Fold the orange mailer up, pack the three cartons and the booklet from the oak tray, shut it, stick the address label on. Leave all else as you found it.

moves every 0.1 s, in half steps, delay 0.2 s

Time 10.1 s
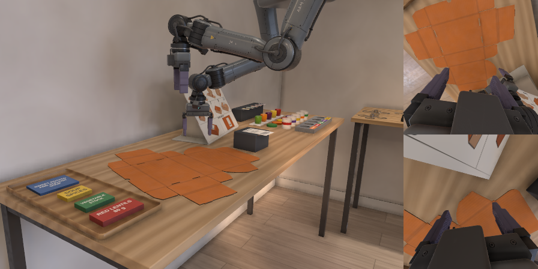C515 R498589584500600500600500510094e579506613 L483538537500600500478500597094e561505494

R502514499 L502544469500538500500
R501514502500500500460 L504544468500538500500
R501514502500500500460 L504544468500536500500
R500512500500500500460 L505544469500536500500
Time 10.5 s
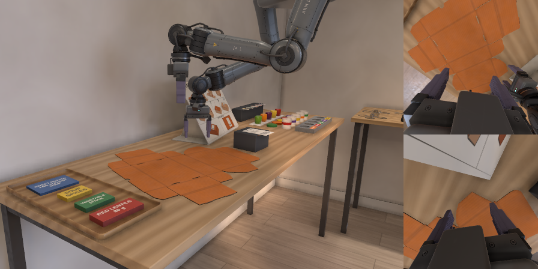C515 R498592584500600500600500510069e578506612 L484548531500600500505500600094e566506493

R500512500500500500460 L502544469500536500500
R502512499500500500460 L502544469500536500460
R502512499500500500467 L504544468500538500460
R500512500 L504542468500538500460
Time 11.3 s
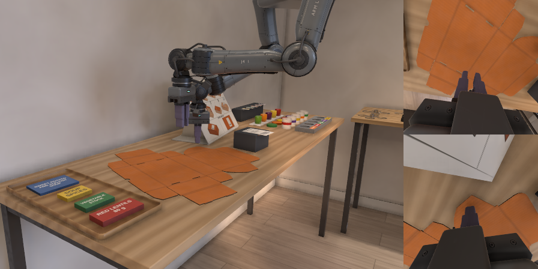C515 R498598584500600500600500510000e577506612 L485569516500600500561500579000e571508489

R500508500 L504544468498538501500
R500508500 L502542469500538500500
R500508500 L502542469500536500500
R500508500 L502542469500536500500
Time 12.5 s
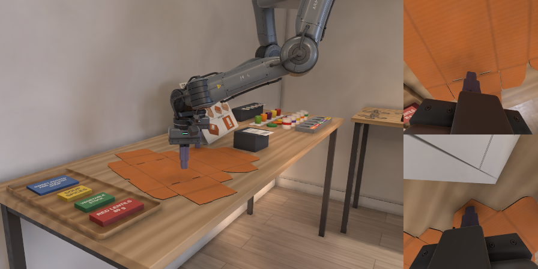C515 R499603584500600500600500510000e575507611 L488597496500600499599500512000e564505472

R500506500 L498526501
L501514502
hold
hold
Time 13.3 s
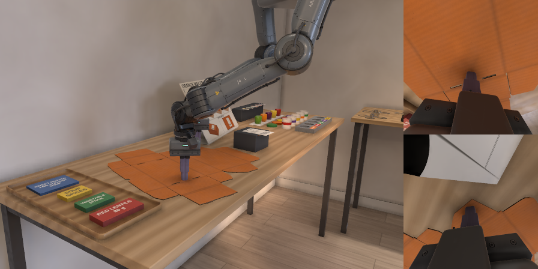C515 R496604584500600500599500515000e572507611 L489604495499600500599501515000e564505472

R466506487500478500500 L545508490499478498500
R466506487500478500500 L543508492499478498500
R463508482500474500500 L549510490500474497500
R455508475498468501500 L556510490500468497500
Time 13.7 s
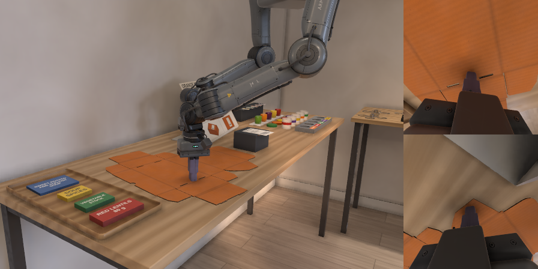C515 R489604582501600500595499531000e564509610 L497604493499600500595501531000e573507471

R452508468498466501500 L567510491499466498500
R453508465500464500500 L568510496499464498500
R455508464500464500500 L567510501500464497500
R456508462500464500500 L566508510500464497500
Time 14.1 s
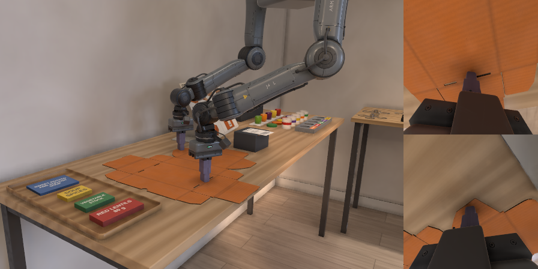C515 R477604575500600500583499556000e553509609 L508604492499600500583501556000e585508471

R462508463500464500500 L569510517500464497500
R467508464498466501500 L566510524500464500500
R470508465498466501500 L568510530500464500500
R476508463500464500500 L570510536500464497500
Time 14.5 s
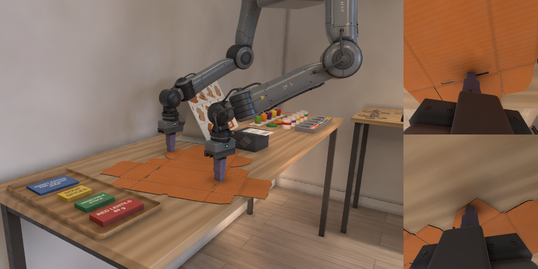C515 R469604568500600500568500574000e540508605 L519604495499600500568501574000e597508473

R480508458500464500500 L568510537500464497500
R485508454500466500500 L568510537502464499500
R493506451500466500500 L571510541502464499500
R496506446500466500500 L567510539500464497500
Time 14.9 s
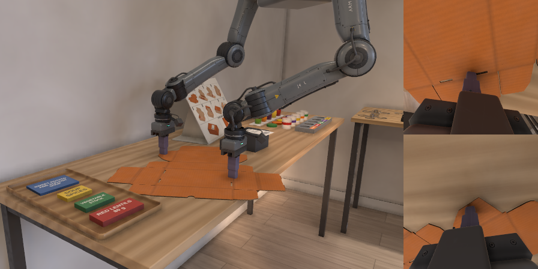C515 R463604560500600501546499589000e530505601 L531604502499600500546501589000e607506476

R497508441499464498500 L561510538500466497500
R496508439499464498500 L554508542502466499500
R499508447498470501500 L544506538502468499500
R501508460498478501500 L531506530500476497500
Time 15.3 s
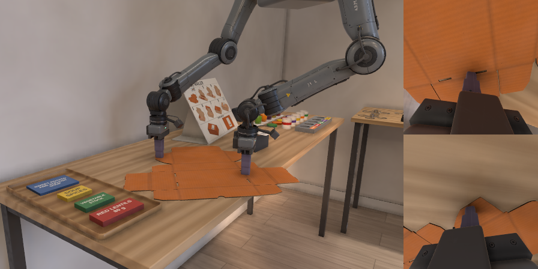C515 R461604548500600501521499598000e522501594 L541604510499600500521500598000e614504479

R501508474500486500500 L519506521500486497500
L511506512502494499500
hold
L507506503
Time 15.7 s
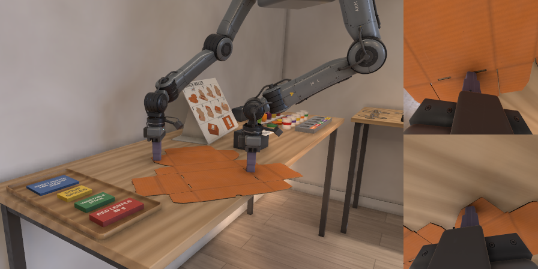C515 R460604542500600501509499600000e518499589 L545604514500600500510500600000e616504481

R504508499499500498500
hold
hold
hold
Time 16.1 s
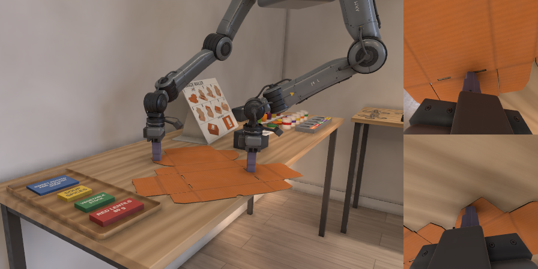C515 R460604542500600501509499600000e518498589 L545604514500600500510500600000e616504481

R512482499498502501500 L502480499
R523460498498506501500 L493458493500504500500
R547464501500518500500 L465462478500518500500
R566480500500530500500 L439482462500530500500
R583494503500538500500 L428494453500536500500
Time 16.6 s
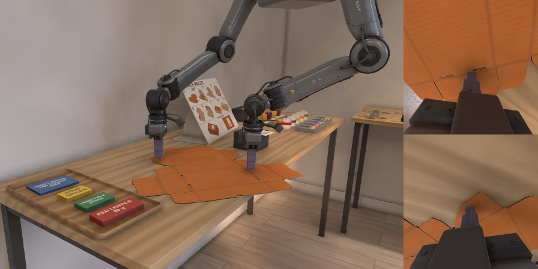C515 R464598542500600500513500599000e526503594 L544598513500600500513500599000e616504478

R590500502500538500500 L430498454500538500500
R590502500500538500500 L428500453500538500500
R586500498500538500500 L425500453500536500500
R588500499500538500500 L425500453500536500500
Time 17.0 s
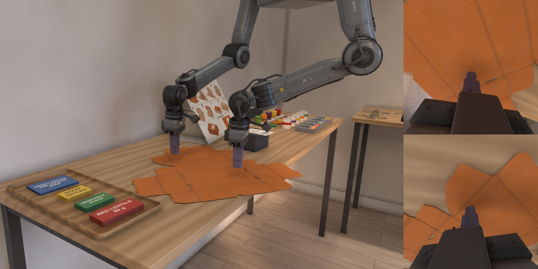C515 R485597542500600500542500591000e544508601 L526597502500600500543500590000e606506478

R589500501500538500500 L426500452500538500500
R589500501500536500500 L425500453500538500500
R588500499500536500500e545498529 L425500453500536500500
R588502499500538500500e541496530 L425500453500536500500
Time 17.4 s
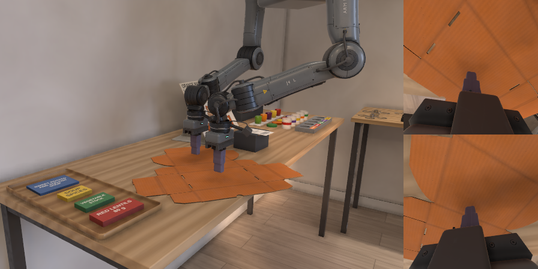C515 R502597542500600500564500577000e558509607 L512597493500600500564500577000e592509477

R588502499500538500500 L426500454500536500500
R588500499502536499500 L428498453500536500500
R588500499502536499500 L428500453500536500500
R580502499500534500500 L432502455500534500500
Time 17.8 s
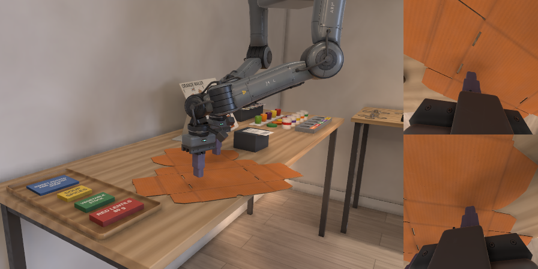C515 R523597542500600500585500553000e567508613 L493597481500600500585500553000e575508473

R570508499500530500500 L441506461500530500500
R546520499500520500500 L461518476500520500500
R524532500500510500500 L481530487500510500500
R508534501 L495534496
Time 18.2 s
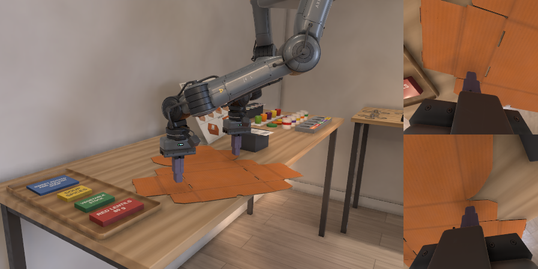C515 R538598541500600500594500534000e574507614 L481598474500600500594500535000e559503469

R503526500 L497528500
R499514498
L500506500
hold
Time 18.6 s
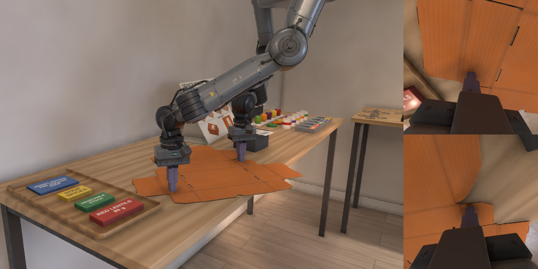C515 R540604541500600500595500532000e575507611 L480604473501600500595499532000e555502469

hold
R497506507500494500500 L512506496498496501500
R497506520500486500500 L531506492498486501500
R492506530500480500500 L549506490500480500500
R488508535500478500500 L552506490502478499500
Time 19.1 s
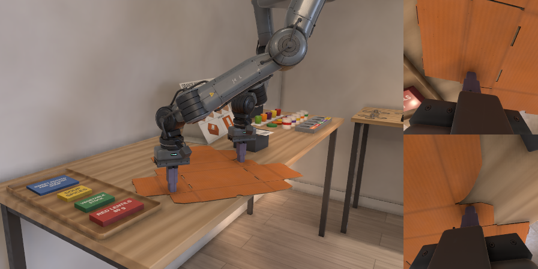C515 R539604542500600500594500535000e575507613 L481604472500600500594500534000e558503468

R483508534500478500500 L549508493500478497500
R479508537502478499500 L545510495499478498500
R471508538503476500500 L548512495500476500500
R458508542501472502500 L551512496502472499500
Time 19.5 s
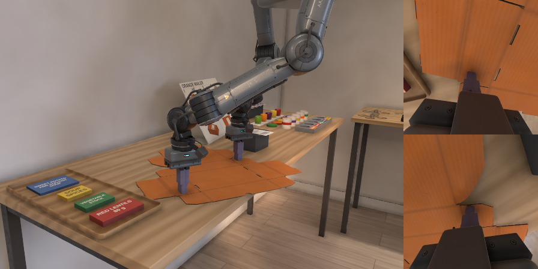C515 R536604547500600499587500549000e574506618 L489604470500600500587500549000e569506468

R443508540500470500500 L548512495500468497500
R434508535502468499500 L544512496500468497500
R426508528501468502500 L540512494500468497500
R422508518500468500500 L537512493500468497500
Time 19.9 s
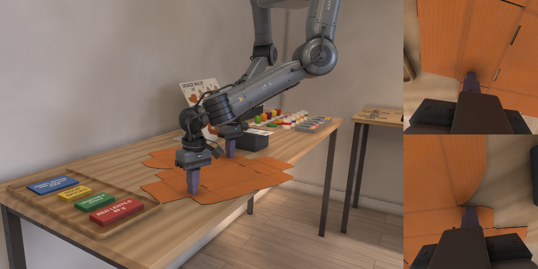C515 R525604555501600500573500568000e570506621 L497604468499600500573501568000e578508470

R419508511500468500500 L536510492500466497500
R417508505500468500500 L537510493500466497500
R422506504500468500500 L535510497500468497500
R422506504500468500500 L538510505500468497500
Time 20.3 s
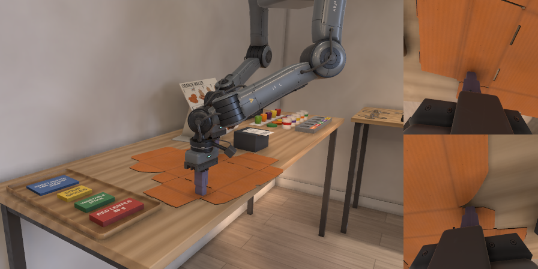C515 R511604557500600500557500582000e562508617 L502604467499600500557500582000e583508473

R424506507500468500500 L539510514500468500500
R427506508500468500500 L539510521500468500500
R427506505501468502500 L538510527500468497500
R428506502501468502500 L535510529500468497500
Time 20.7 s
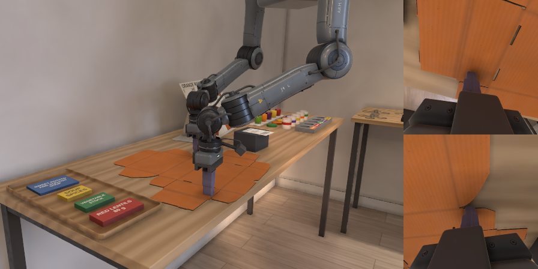C515 R495604557501600500536500593000e551509613 L508604467499600500536501593000e590509477

R437506501500472500500 L532510528502470499500
R453506499500480500500 L525510524502478499500
R472506498500488500500 L519510516502486499500
R487506502
